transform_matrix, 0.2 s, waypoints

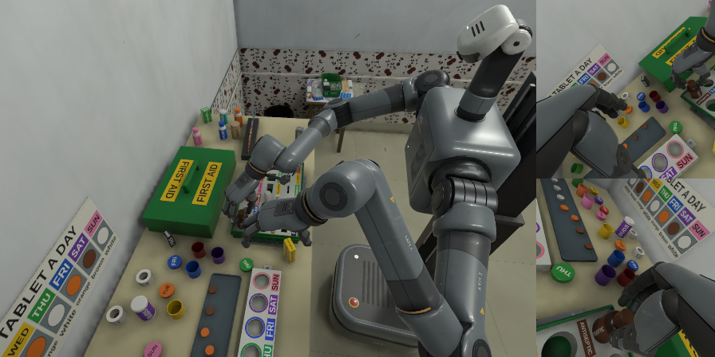R 595 198 96, 3 2 -100, 68 73 4, 33, tips 16 22 124, 26 72 125, 6 71 125, -13 41 63. L 440 378 297, 0 0 -100, -100 0 0, 96, tips 17 13 122, 29 -106 123, 6 -107 125, -18 -107 121. Base. Camera 365 711 833, 19 -66 -73, -97 -25 -2
right matrix: -0.733 0.680 0.032 0.595 0.681 0.732 0.024 0.198 -0.007 0.040 -0.999 0.096; gripper: 0.033; thumb: 0.016 0.022 0.124; index: 0.026 0.072 0.125; middle: 0.006 0.071 0.125; ring: -0.013 0.041 0.063
left matrix: -0.001 -1.000 0.001 0.440 -1.000 0.001 -0.003 0.378 0.003 -0.001 -1.000 0.297; gripper: 0.096; thumb: 0.017 0.013 0.122; index: 0.029 -0.106 0.123; middle: 0.006 -0.107 0.125; ring: -0.018 -0.107 0.121
base: 0.000 0.000 0.000

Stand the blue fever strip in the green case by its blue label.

right matrix: -0.733 0.680 0.033 0.595 0.680 0.732 0.024 0.197 -0.007 0.040 -0.999 0.112; gripper: 0.032; thumb: 0.017 0.024 0.124; index: 0.026 0.070 0.125; middle: 0.006 0.071 0.124; ring: -0.013 0.040 0.066
